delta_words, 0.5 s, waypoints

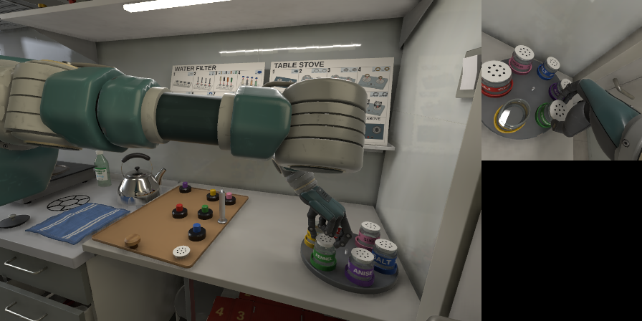R 219 349 527, 1 100 -1, 84 -1 -55, 42, tips 16 18 124, 24 75 125, 6 75 125, -10 42 57, -22 41 53. Base. Camera 1303, 0 27 96, 100 0 0

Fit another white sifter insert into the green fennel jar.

R up 4 near 1 tipaway 0 open 5t500497500i500503500m500502500r501499500l501499501 B500500501
